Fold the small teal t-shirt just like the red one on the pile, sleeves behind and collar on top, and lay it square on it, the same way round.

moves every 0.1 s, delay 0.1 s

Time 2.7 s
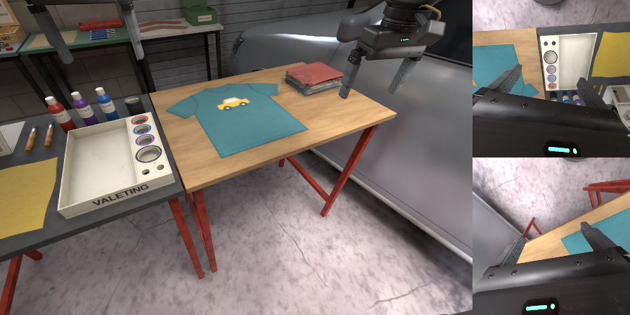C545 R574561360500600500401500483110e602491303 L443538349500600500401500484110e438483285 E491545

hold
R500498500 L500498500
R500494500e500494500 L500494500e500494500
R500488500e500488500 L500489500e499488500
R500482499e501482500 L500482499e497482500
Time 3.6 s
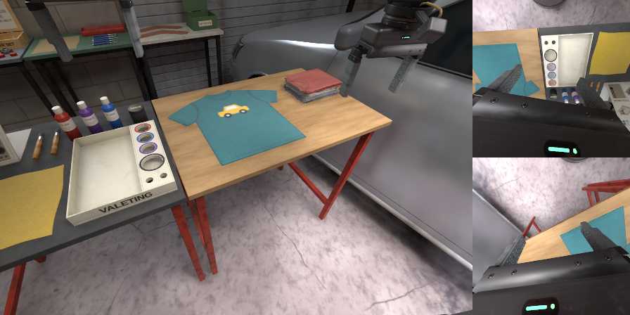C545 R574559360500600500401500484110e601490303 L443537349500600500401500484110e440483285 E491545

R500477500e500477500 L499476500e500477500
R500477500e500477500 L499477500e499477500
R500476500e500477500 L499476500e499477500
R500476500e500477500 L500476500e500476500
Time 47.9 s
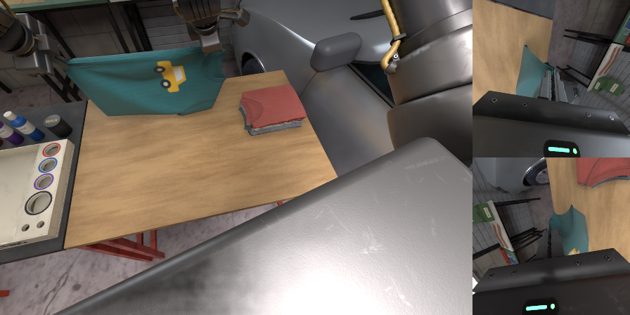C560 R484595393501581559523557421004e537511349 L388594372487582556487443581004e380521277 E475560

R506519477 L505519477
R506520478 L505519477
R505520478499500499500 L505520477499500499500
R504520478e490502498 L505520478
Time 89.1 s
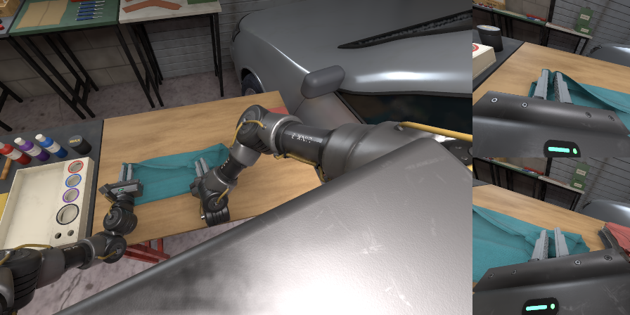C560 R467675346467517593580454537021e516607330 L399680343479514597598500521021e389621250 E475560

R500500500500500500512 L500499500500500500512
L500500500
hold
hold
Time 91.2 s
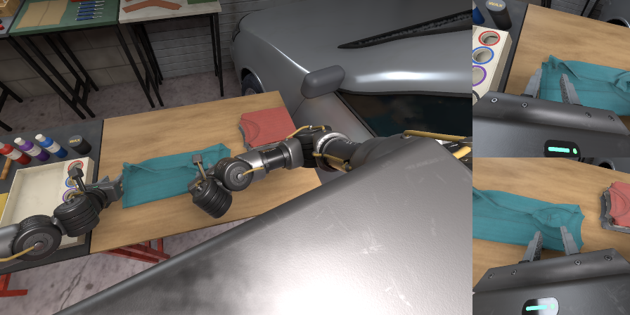C560 R475662331479571567584478550036e556626323 L398664325490566574599502512037e356584240 E475560

R504487507488511503500 L498490498489508500500e494471511
R504487509488511503500 L497491498489508500500
R504487510487512503500 L496493498489509500500
R504487512488512502500 L495493498489508499500
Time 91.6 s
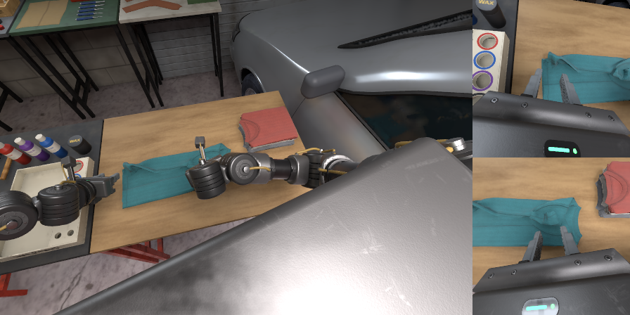C560 R476657333485580558591488541036e558633313 L398661324496575566600502503037e354576243 E475560

R503487514488511502500 L495494498489508499500
R503488515489511502500 L496495498489508499500
R502490514490509502500 L496497498491507500500
R501492511493507501500 L497497498493505500500
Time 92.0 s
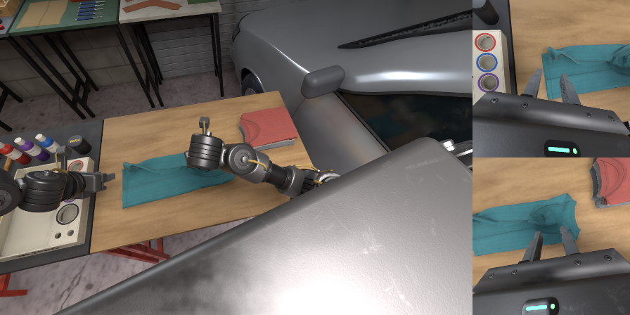C560 R478652339491589544597497526036e549639301 L396658323505584553600501490037e354567247 E475560

R501496506496504501500
hold
hold
R500499500
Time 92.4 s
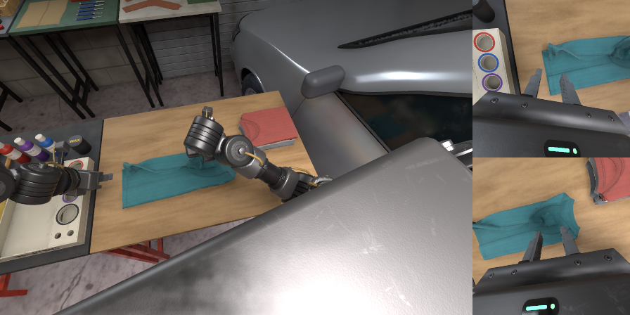C560 R478650341491592539598500521036e547639300 L395658323506587549599500487037e354565248 E475560

hold
hold
R499502502500500500488 L500500503499497499516
R498503503 L501501505498493498500
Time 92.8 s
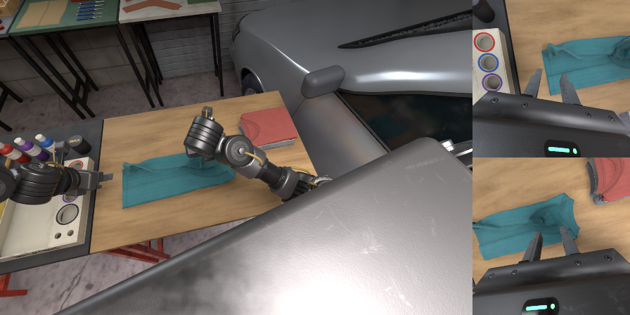C560 R478650341492591539598500521036e547639300 L395658323506587549599500487037e354565248 E475560

R497505506499500500500 L501501508496487496500
R496507508 L501502509495484495500
R495508508499500500500 L501502510494482494500
R495509508499500499500 L501503510494482494500
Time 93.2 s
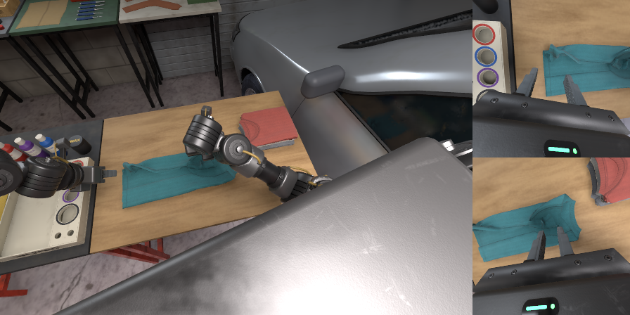C560 R477652343492592539598500521024e546639300 L395658325503589546600495502053e356566252 E475560

R495509508 L501503510494482495500
R495509508499500500500 L501504510494481495500
R496510508498500500500 L501504510494481495500
R496510508 L501505509494482494500e513501519
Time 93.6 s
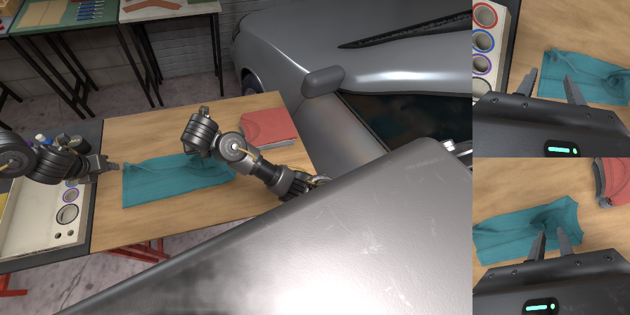C560 R475656346492592537598499521024e545638300 L396659329500592539596489527053e360566260 E475560

R496510508 L501504509494482494500
R495510508499500500500 L501505509494482494500
R495511508 L501505509494482494500
R495511508499499500500 L502506509494482495500
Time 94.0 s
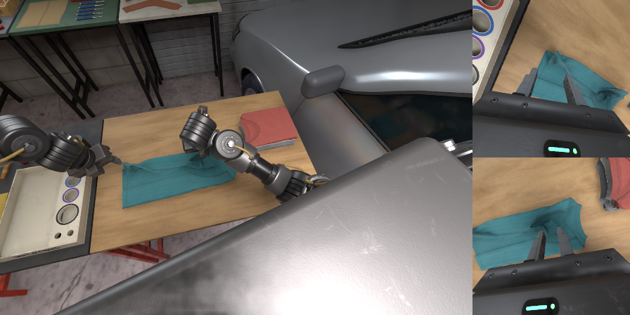C560 R473660350493593536598500521024e543638300 L396661333499595531585484551053e365567266 E475560

R496511508499499500500 L501505509494482495500
R496511508498500500500 L502506508494482495500
R496512508496500499500 L501506509494482495500
R495513507494500498500 L501507509494481496500
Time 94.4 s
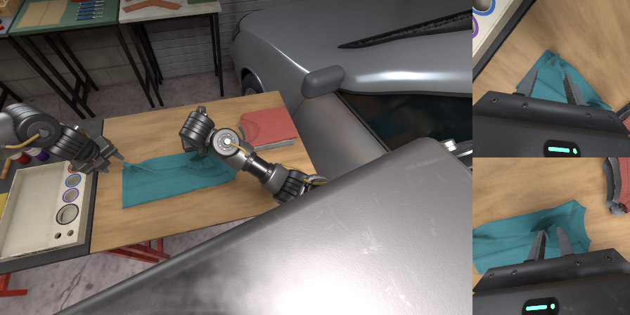C560 R471665353493594533598500522024e540637300 L396664337499598522566484574053e372570274 E475560

R495513506492500498500 L500508508494481498500
R496513506491500498500 L501509508495481498500
R497513505491500498500 L501510508495482498500
R497515505491500498500 L500511508495481498500
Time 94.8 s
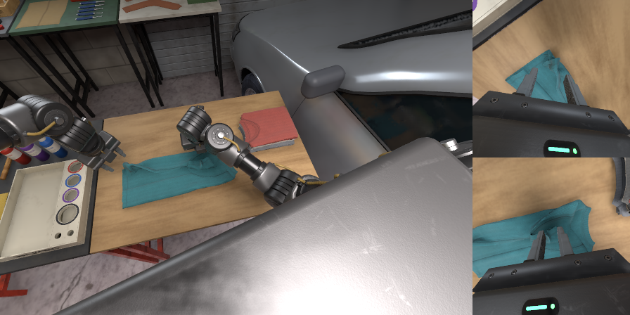C560 R469670356495597522598500522024e532636299 L397667340499599514544488589053e379574279 E475560

R496515505491500498500 L500511508494481498500
R496515506491500498500 L501512508494481498500
R496515506491500498500 L501513508494481499500
R497515505491501498500 L501513507495482499500
